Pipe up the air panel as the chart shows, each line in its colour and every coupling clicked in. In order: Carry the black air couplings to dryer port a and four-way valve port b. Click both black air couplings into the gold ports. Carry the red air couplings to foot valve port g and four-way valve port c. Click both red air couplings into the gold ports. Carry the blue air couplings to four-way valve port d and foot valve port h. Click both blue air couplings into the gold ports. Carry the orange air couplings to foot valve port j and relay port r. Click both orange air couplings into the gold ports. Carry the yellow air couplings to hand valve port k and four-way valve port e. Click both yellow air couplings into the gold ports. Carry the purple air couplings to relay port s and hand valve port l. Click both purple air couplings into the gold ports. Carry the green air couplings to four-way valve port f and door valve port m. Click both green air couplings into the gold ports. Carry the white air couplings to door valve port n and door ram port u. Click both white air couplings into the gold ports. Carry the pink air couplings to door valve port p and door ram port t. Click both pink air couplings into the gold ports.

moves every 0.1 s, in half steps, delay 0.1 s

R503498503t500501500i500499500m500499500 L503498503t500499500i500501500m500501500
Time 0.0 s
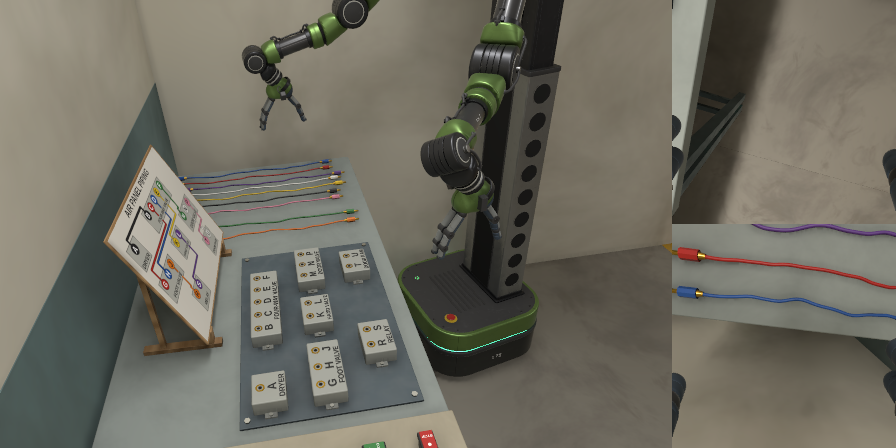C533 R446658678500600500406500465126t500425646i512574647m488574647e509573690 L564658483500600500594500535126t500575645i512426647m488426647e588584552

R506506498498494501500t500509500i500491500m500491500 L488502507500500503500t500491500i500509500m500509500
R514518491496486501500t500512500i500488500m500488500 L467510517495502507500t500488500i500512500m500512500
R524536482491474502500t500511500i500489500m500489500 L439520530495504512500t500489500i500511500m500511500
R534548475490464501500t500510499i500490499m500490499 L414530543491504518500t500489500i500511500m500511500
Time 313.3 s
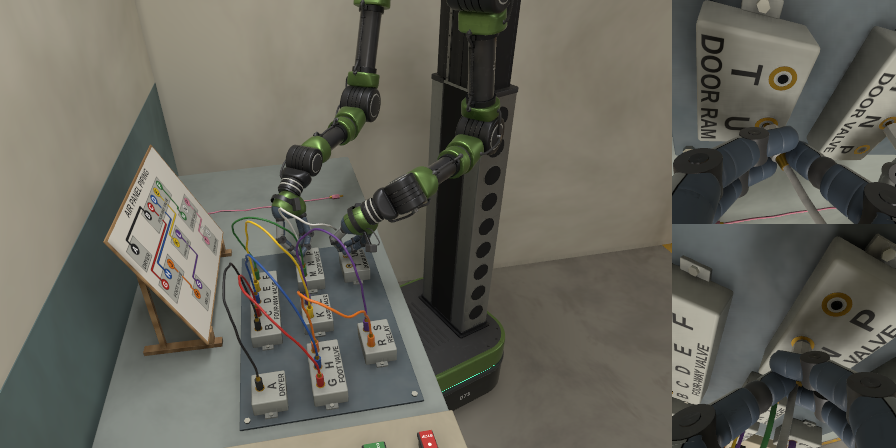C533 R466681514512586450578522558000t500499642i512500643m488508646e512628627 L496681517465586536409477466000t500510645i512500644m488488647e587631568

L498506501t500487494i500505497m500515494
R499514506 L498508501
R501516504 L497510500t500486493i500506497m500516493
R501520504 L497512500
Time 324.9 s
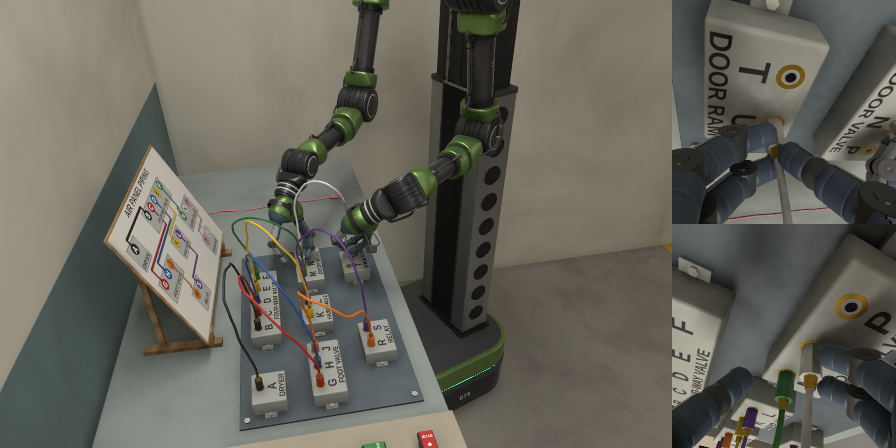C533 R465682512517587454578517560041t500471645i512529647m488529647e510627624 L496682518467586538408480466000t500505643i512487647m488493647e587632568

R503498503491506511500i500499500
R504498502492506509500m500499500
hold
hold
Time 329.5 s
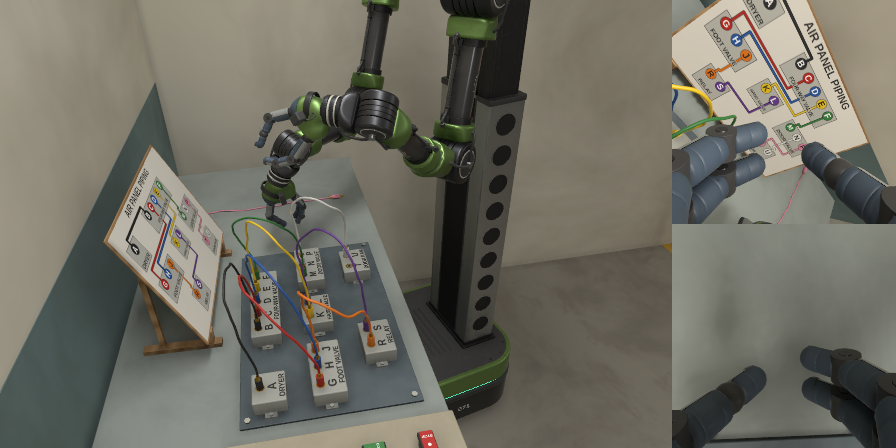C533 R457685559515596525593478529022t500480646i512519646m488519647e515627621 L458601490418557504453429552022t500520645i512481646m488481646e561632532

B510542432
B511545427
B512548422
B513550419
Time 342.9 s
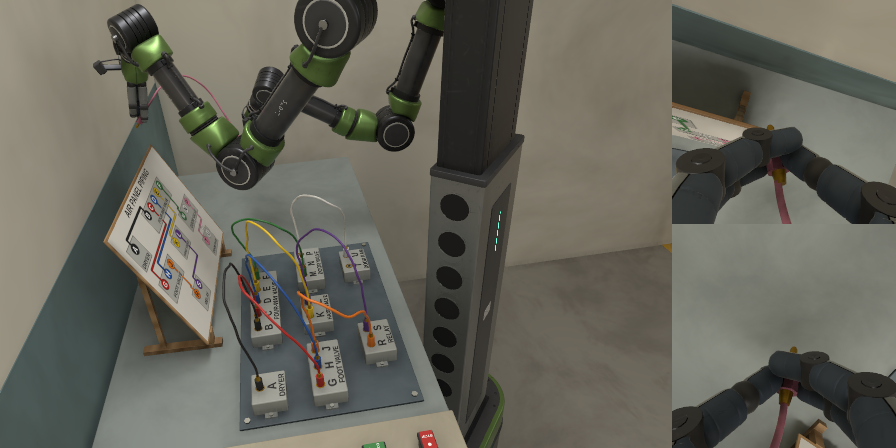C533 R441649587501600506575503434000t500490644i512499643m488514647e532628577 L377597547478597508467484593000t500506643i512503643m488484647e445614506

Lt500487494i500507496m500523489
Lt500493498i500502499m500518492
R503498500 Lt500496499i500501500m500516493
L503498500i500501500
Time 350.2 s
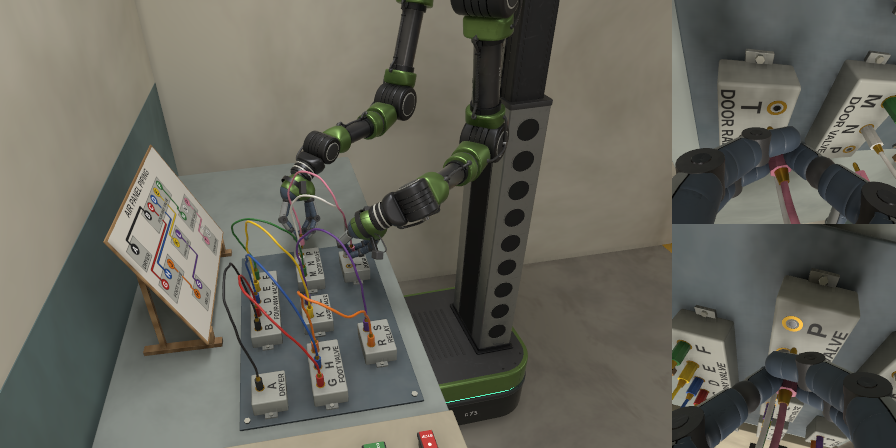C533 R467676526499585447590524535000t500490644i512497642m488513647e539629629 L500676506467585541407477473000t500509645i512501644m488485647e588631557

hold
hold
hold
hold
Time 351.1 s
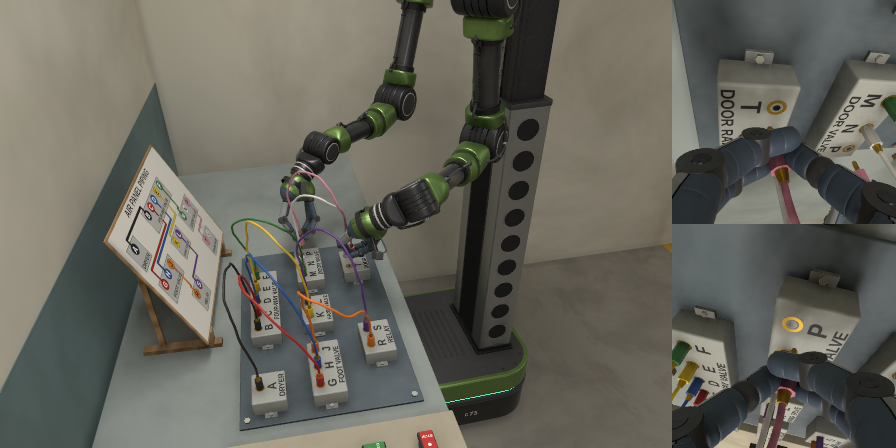C533 R467676526499585447590524535000t500490645i512499643m488513646e539629628 L500676506467585541407476473000t500509645i512501644m488485647e588631557

R491510505 L487512506497512505500
R494512505 L491512505
R500516503 L498516504
R501516502 L501516502
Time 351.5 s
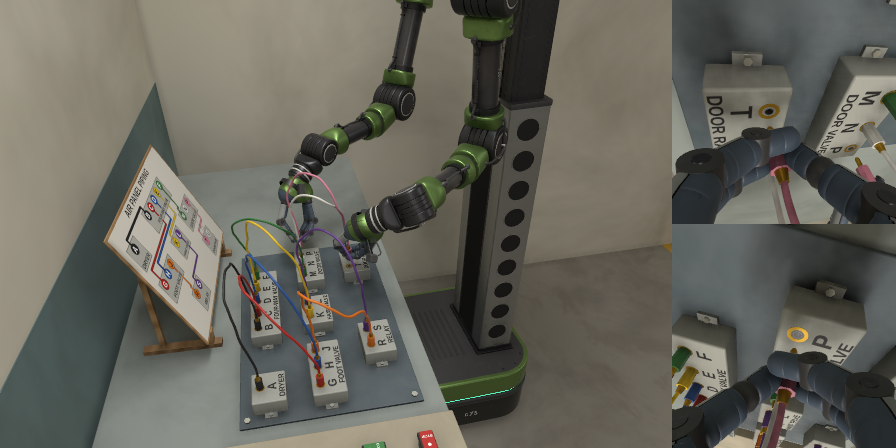C533 R466678526499585448589525538000t500490645i512499643m488513646e538628628 L498678506467585542406474478000t500509645i512501644m488485647e587632555

R501516502 L503516503
R501514502 L501514502
R501514502 L501514502
R501512502 L501514502
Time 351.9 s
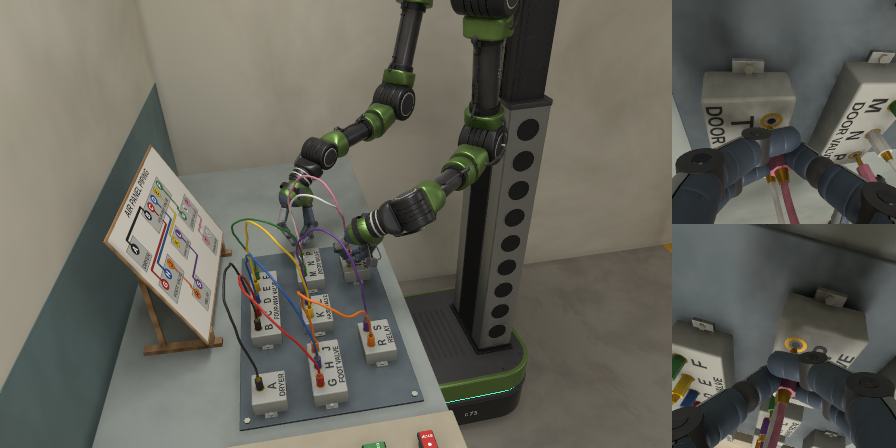C533 R466681526499585448589525538000t500490645i512499643m488513646e538628628 L498681507467585542406474478000t500509645i512501644m488485647e587632555

R501512502 L501512502
R501510502 L501510502
R502510506t500510496i500498499m500485494 L503508500
R502510506t500512495i500496499m500483493 L504510499t500489495i500504497m500517493
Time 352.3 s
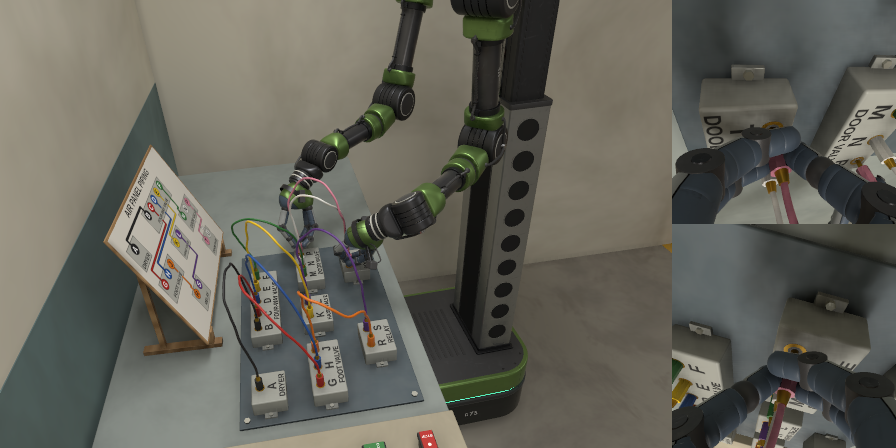C533 R465682526498585448589525538000t500490645i512499643m488513646e538628627 L498682506467584542406474478000t500509644i512501644m488485647e586632555

R504510505t500515493i500495497m500481492 L502510499t500487494i500506497m500518492
R506512501t500518491i500493496m500480490 L498510501t500484492i500508496m500520491
R504512499t500520489i500492495m500478489 L497508505t500482491i500509495m500522490
R502512496t500521489i500491495m500476488 L499508508t500480489i500511494m500524489
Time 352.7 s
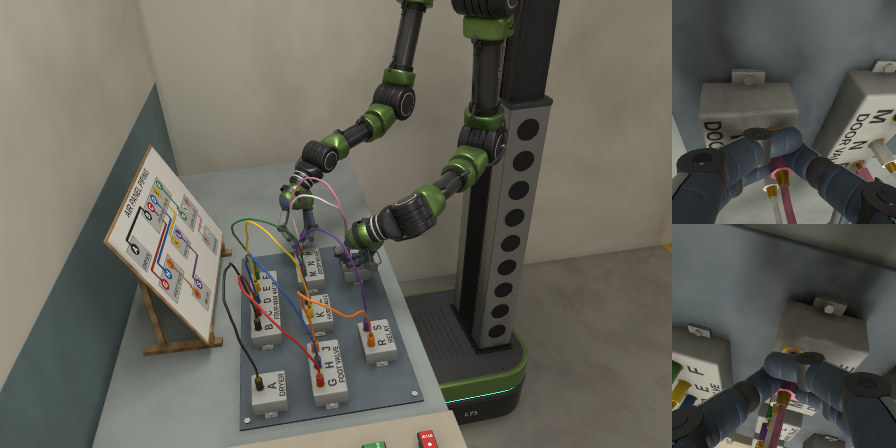C533 R466683526498585447589525538000t500491644i512497642m488513646e538628628 L498683506466584542406473478000t500508644i512503643m488486646e586632554

R499510498 L502508509t500479488i500511493m500525488
R496506501m500475488 L505508506
R498508504
R501508504 L503508500
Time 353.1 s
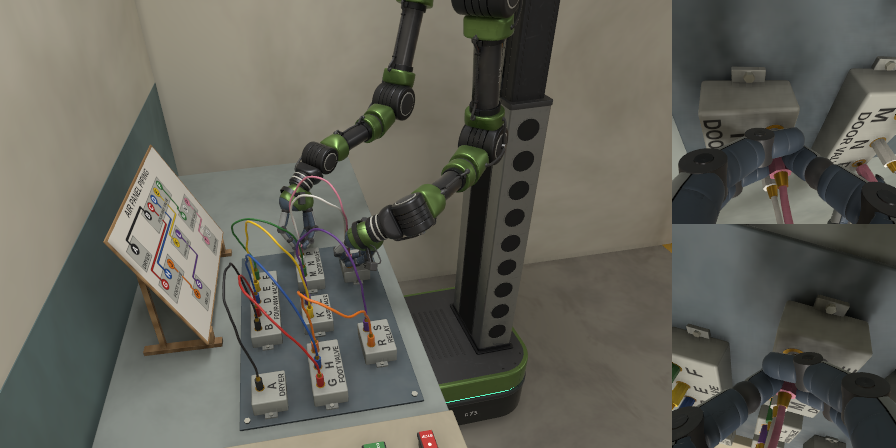C533 R465683526499585448589525538000t500491644i512496641m488513646e537628627 L498683507466584542406473478000t500507643i512504642m488485646e586632554

hold
hold
L500508503
hold
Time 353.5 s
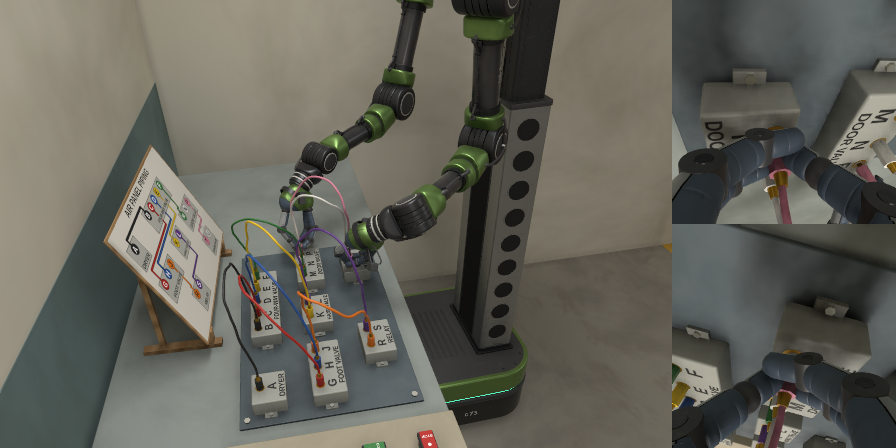C533 R465683526499585447589525538000t500491644i512496641m488513646e537628627 L498683506466584542406473478000t500507643i512504642m488485646e586632554

hold
hold
hold
L503506500
L504504499
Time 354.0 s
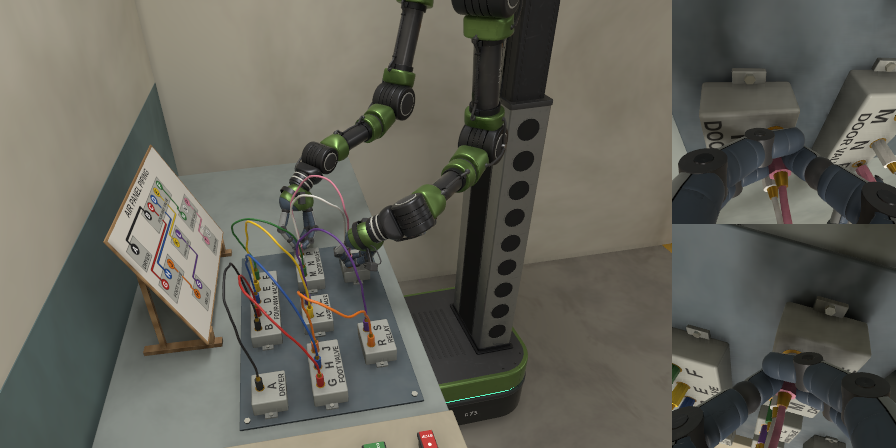C533 R465683526499585447589525538000t500491644i512496641m488513646e537628627 L498683506466584542406473478000t500507643i512504642m488485646e586632554

L502504499
L496506501t500480490
L495508507
L498508510
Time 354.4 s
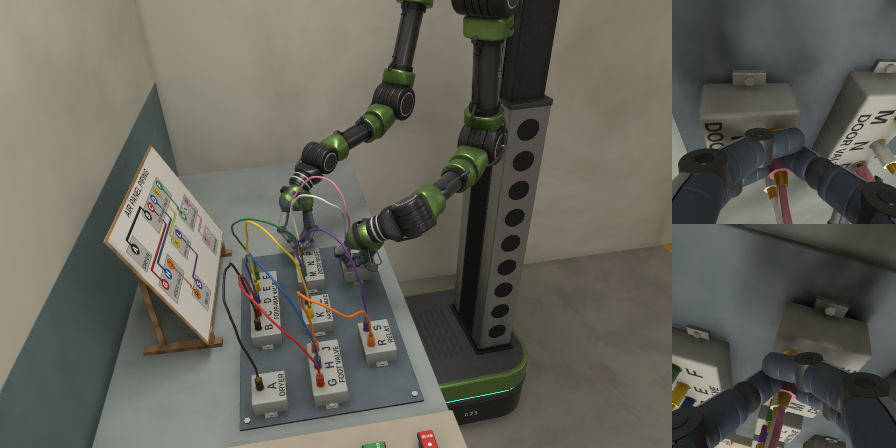C533 R465683526499585447589525538000t500491644i512496641m488513646e537628627 L498683506466584542406474478000t500507644i512504642m488485646e586632554

L502508509
L505508506
L504506502
R503506503 L503506500
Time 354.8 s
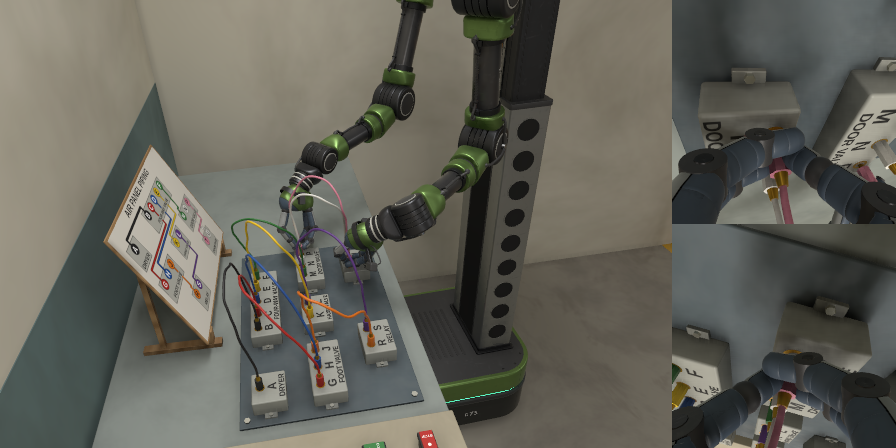C533 R465683526499585447589525538000t500491644i512496641m488513646e537628627 L498684507466584542406473478000t500508644i512504642m488485646e587632555

hold
L501506502
hold
hold
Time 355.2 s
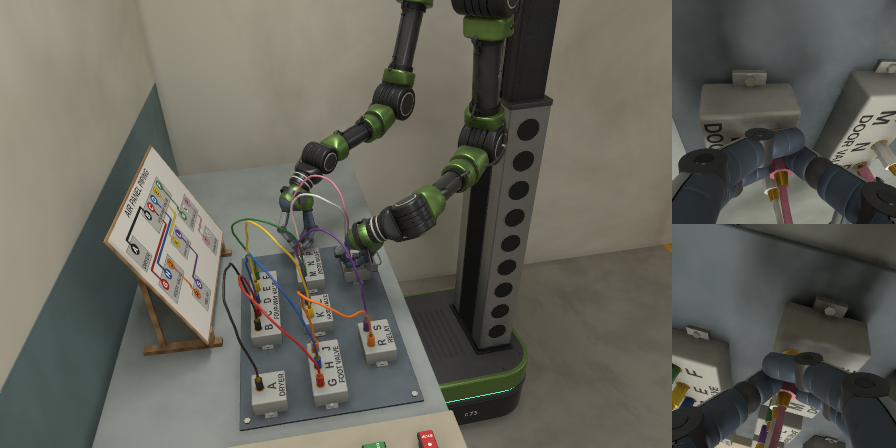C533 R465683526499585447589525538000t500491644i512496641m488513646e537628627 L498684506466584542406473478000t500507644i512504642m488485646e586632554

hold
R501504502t500511495i500496498m500487495 L501502502t500490495i500505497m500513495
R501500502t500501500i500499500m500499500 L501498502t500499500i500501500m500501500
R501498502503500500500t500498500i500501500m500501500 L500496503499498498500t500501500i500499500m500499500
R503494500t500497500i500503500m500502500 L501492504497496497500t500503500i500497500m500498500
R504484499504504499500t500497500i500504500m500503500 L501480507496494493500t500504500i500496500m500497500
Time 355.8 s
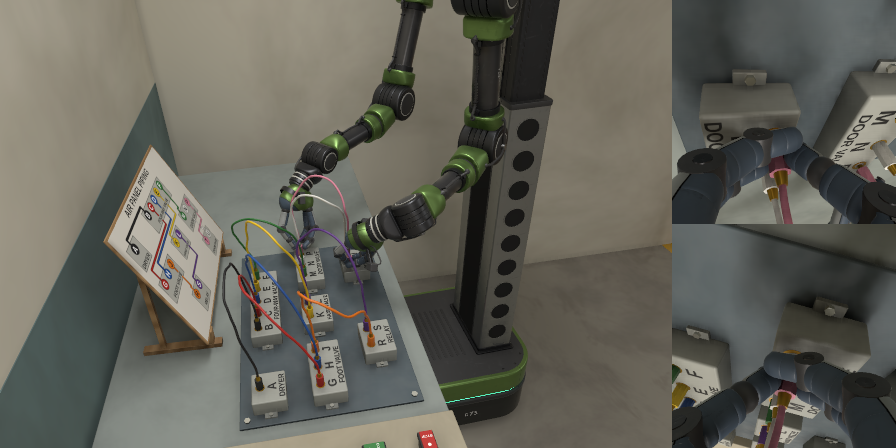C533 R465683526499586448589525538000t500489644i512497642m488515647e537628627 L498684506467585542406474478000t500509644i512502643m488483647e586632554

R506474495505504496500t500496500i500511502m500504500 L503470510498492491500t500506500i500489501m500495499
R506474495t500496501i500515504m500504500 L503472510t500506501i500485503m500495500
R504482499503502497500t500496501i500514504m500501500 L504482507499496496500t500505501i500486503m500498500
Ri500511503m500499500 L501492504499498498500i500490502m500502500
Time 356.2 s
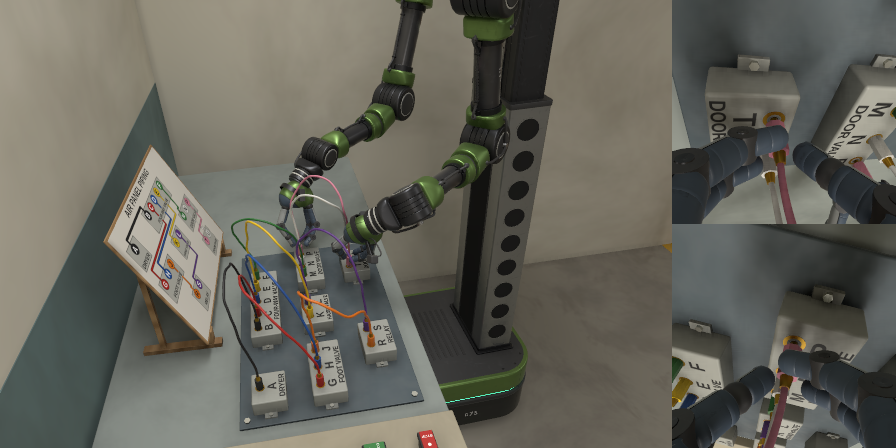C533 R466680525499587450590522537011t500485645i512508644m488519647e537628627 L498680507469586539406477475013t500515645i512491644m488479646e588631556

Li500494502m500505500
Ri500504501 Lm500504500
R501500502t500499500 Lt500501500
hold
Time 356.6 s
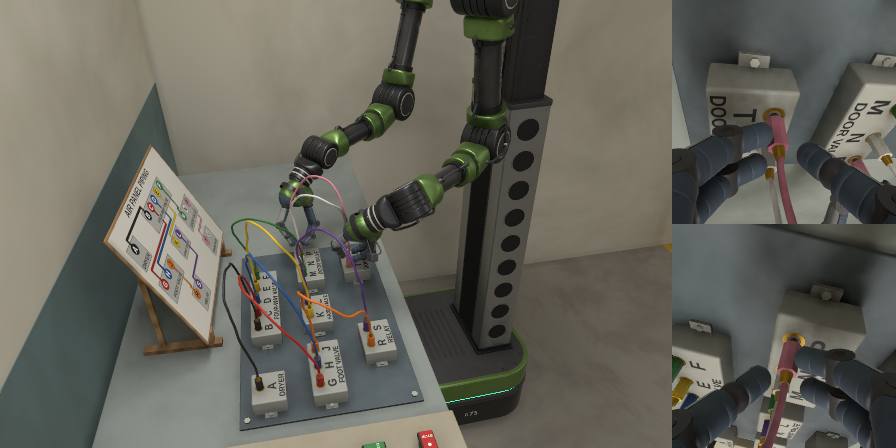C533 R466680526499587451590522537017t500483645i512516646m488517647e537628626 L498680508469587539406478474017t500517645i512484647m488483646e589631556

hold
L503500503
R501498502
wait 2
R500498500t500503500i500496500m500496500 L501500502t500497500i500504500m500504500
R497498500t500504500i500495500m500495500 Lt500496500i500505500m500505500
Rt500504500i500495500m500495500 L500498500i500505500
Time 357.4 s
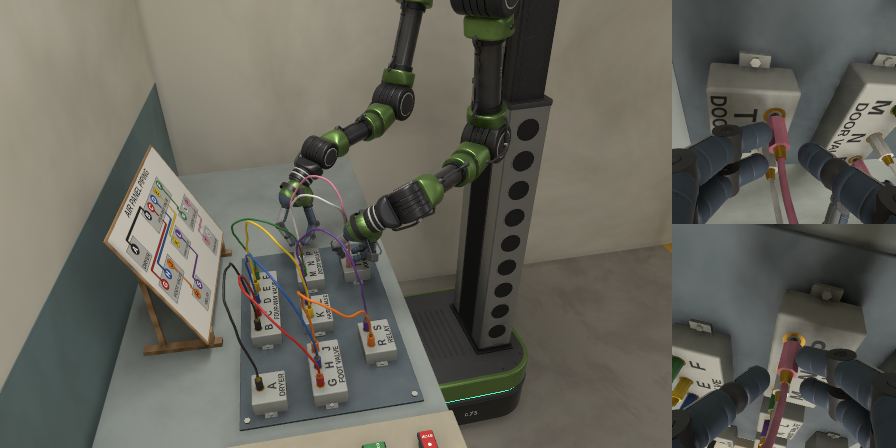C533 R466680525499587451590522537017t500482645i512516647m488517647e537628626 L498680508469587539406478474017t500518645i512484647m488483646e589631556

Rt500504500i500495500m500495500 L500498500t500496500i500505500m500505500
Rt500504500i500495500m500495500 Lt500496500i500505500m500505500
R501500502t500504500i500499500m500495500 Lt500496500i500501500m500505500
R498504501t500504500i500501500m500495500 L498502501t500496500m500505500
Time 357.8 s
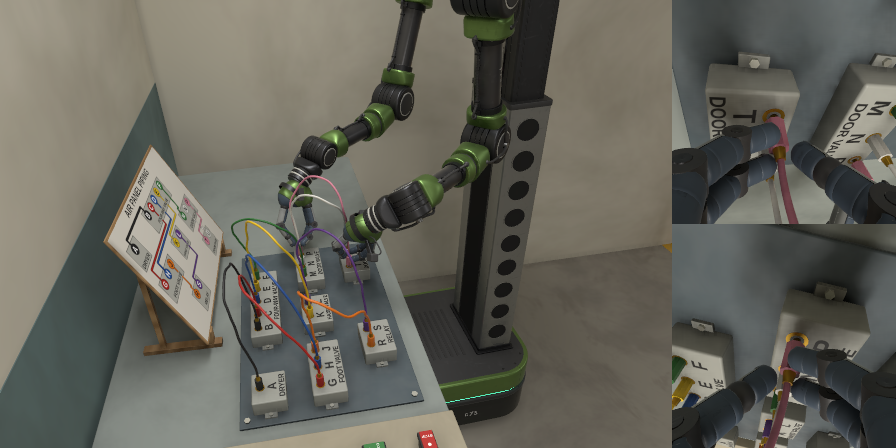C533 R466680525499587451590522537006t500487645i512511647m488511647e537627626 L498680507469587539406478474006t500513645i512489647m488489647e589631556

R496508501t500504501m500495500 L496506498t500496500m500505500
R493512504t500500501i500499499m500499499 L492512496t500501500i500501500m500501500
R493516504t500512494i500488496m500490495 L492516496t500488494i500511495m500510495
R493518504t500524486i500479491m500480490 L495518497t500476486i500521490m500519490
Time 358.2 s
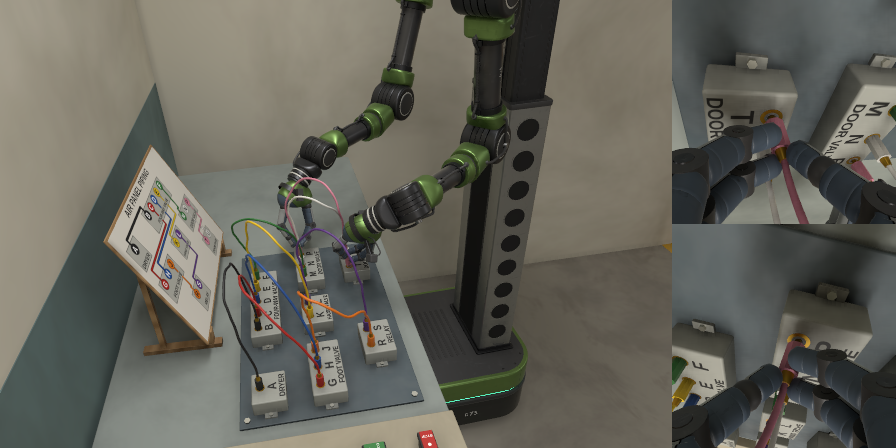C533 R465680525499587450590522537002t500490646i512511647m488508647e536627625 L498680507469587539406478474002t500510646i512490647m488492647e588631555

R494516502t500532479i500472486m500473486 Lt500468480i500527486m500525486
L495514497i500527486
Rt500529481 Lt500472482
Rt500526482m500472485 Li500520489
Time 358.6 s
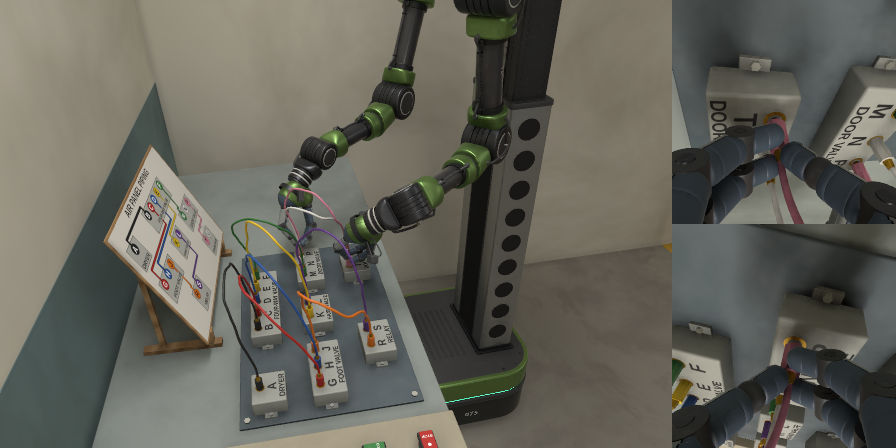C533 R466681526500587450590521537000t500495643i512511647m488509647e536627625 L498681507469586540406478474000t500504642i512497644m488490647e587632554

hold
hold
hold
hold
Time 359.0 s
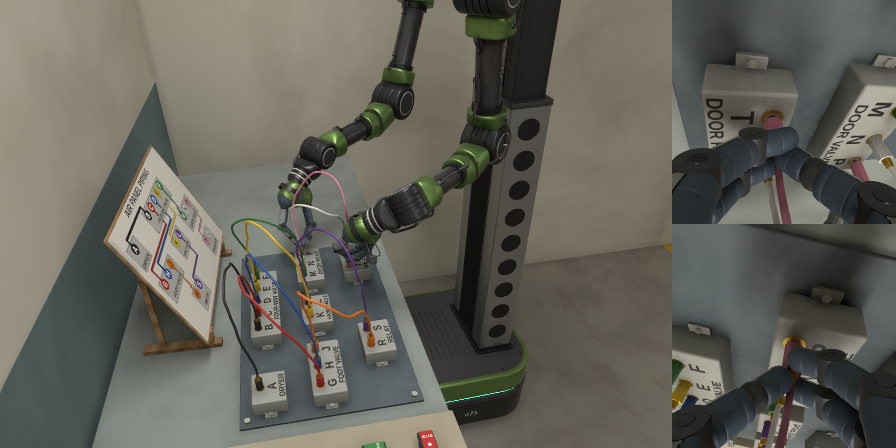C533 R466680526501587450591521537000t500496642i512511647m488510648e536627625 L498681508469586540406478474000t500503641i512500643m488490647e587632554

hold
hold
R487516497 L489514493
R486518496t500521486 L486516493
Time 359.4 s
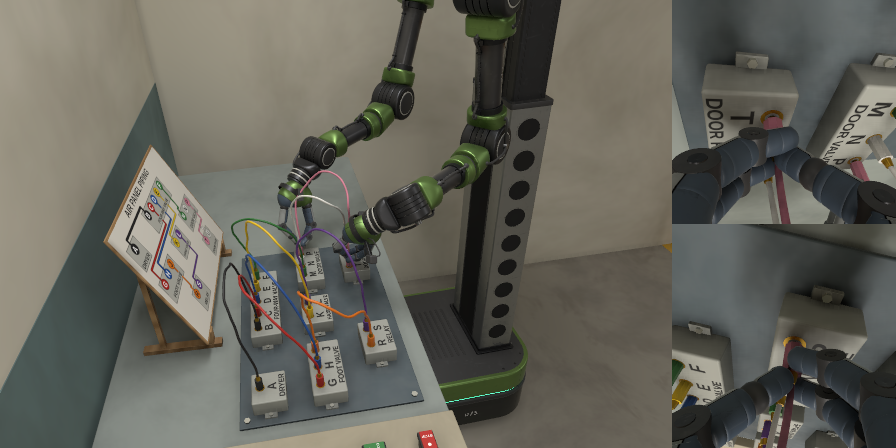C533 R466680526501587450591521537000t500497642i512511647m488510648e536627625 L498681508469586540406478474000t500503641i512500643m488490647e587632554

R487522497 L485520492
R492524499i500484490m500470483 L488524492
R493528501 L491528492t500482490i500513493m500526487
R493532501 L491532492t500486493i500510495m500523489
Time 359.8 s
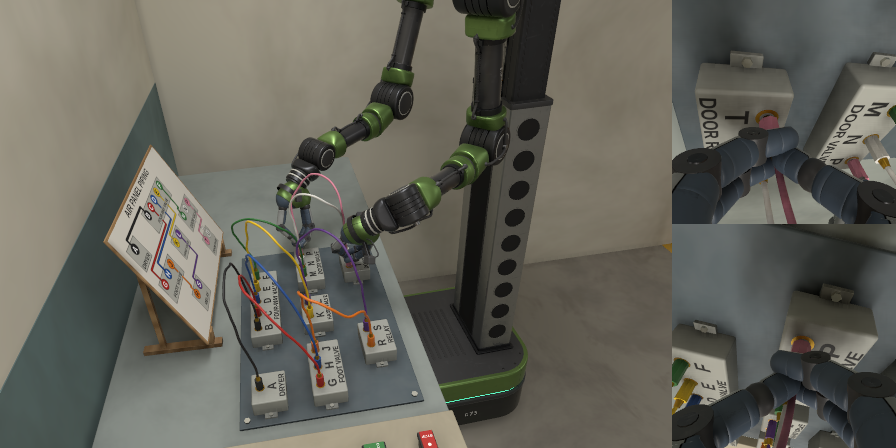C533 R464681525500586449590522537000t500501639i512500643m488511648e535626624 L497681507469586541406478474000t500501640i512500643m488489647e587632553

R493536501 L491536492t500490495i500507496m500520491
R493538501 L491538492t500493497i500505498m500517493
R492536499 L489540493t500497500i500502499m500513495
R490534498 Lt500500502i500499501m500510497
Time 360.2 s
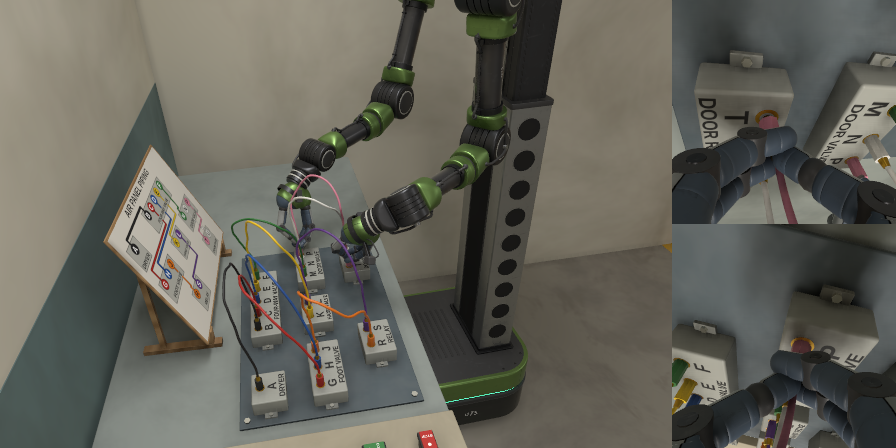C533 R464681525499586448590523536000t500502639i512500643m488511648e535626624 L497681508469586541406478474000t500502640i512499644m488490647e586632553

R489534499 L488538492t500503503i500497501m500507498
R488534502 L490536488
R491534505 L493536488t500499500i500498501m500508499
R495532507 L495534488t500496499i500499501m500508499
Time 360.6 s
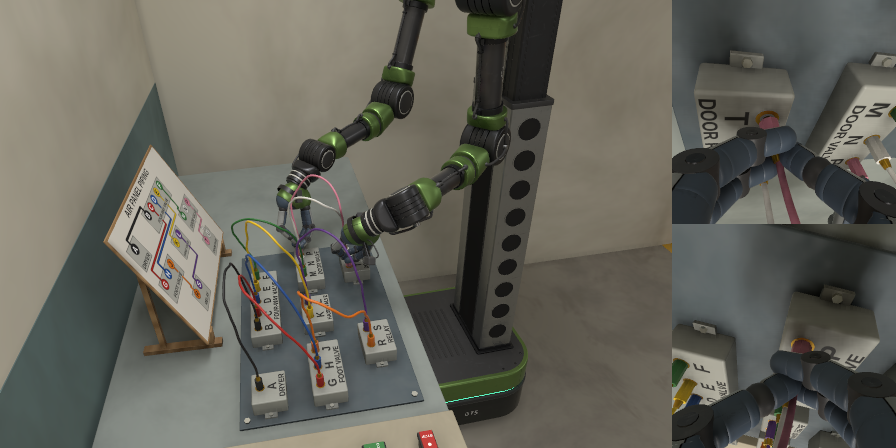C533 R464681525500586448590523537000t500502638i512500643m488511648e534626624 L497681508469586541406478474000t500506644i512499643m488490646e586632552

R497532505 L495530494t500495498m500509498
R497532503 L493528495t500494497i500499500m500509498
R496532501 L491528495i500500501m500510498
R493532501 L489526493t500493497
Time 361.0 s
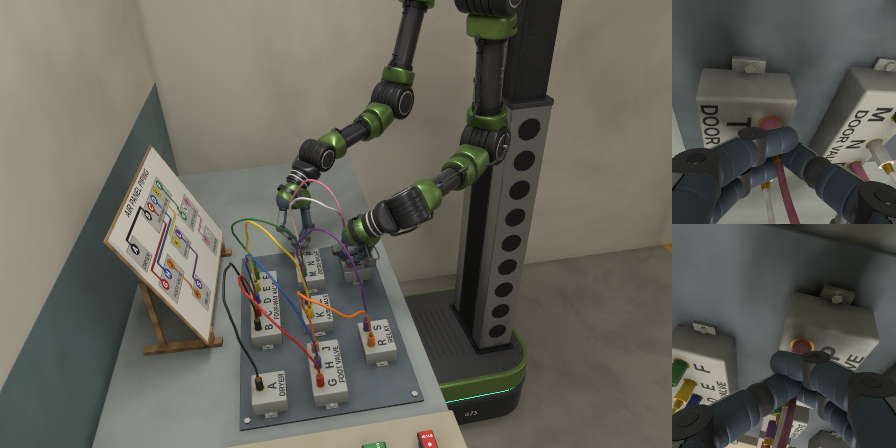C533 R464681525500586448590523536000t500502638i512500643m488511648e535626624 L497682507469586541406478474000t500507644i512500643m488491645e586632553

L488526492t500492496i500501500m500511497
hold
Lt500490495i500502499m500512496
hold
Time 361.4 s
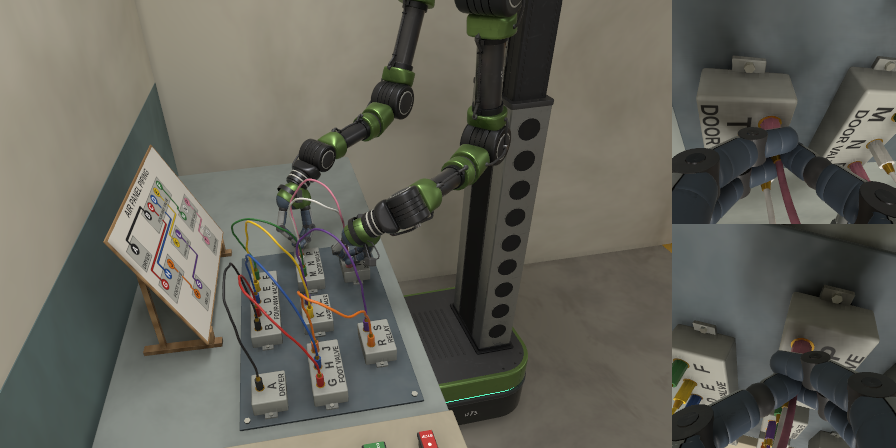C533 R464681525500586448590522537000t500502638i512500643m488511648e535626624 L497682507469586540406478474000t500506644i512500642m488491645e586632553

Lt500489494i500503499m500513496
hold
R492530499 L496524495t500488494i500505499m500515496
R489526496 L509518498
R488526495 L514518501t500486493i500506498m500516495
R488530495 L510522502
R490532498t500514492i500485492m500472485 L507526502t500483491i500505497m500515494
